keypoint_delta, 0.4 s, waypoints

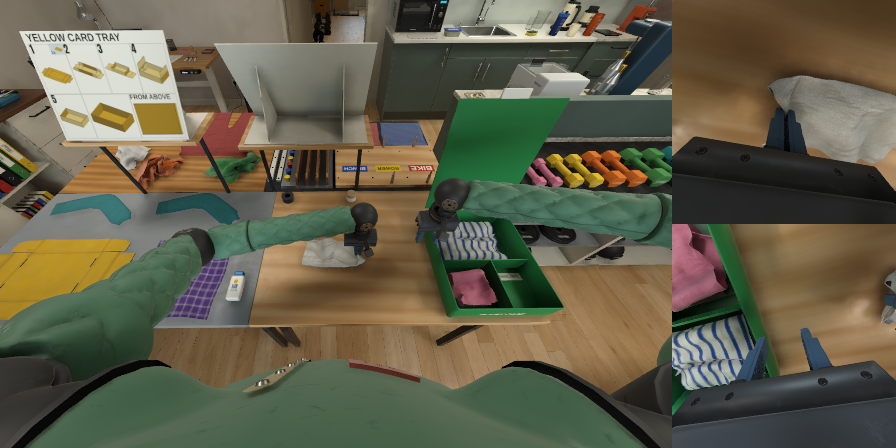R 304 630 421, -1 100 0, -100 -1 0, 46. L 81 738 436, -1 100 0, -100 -1 1, 3. Base. Head 0 52. Camera 763, 0 79 61, 100 0 0

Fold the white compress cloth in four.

R500500499 L476464502526501499517498499 E500499
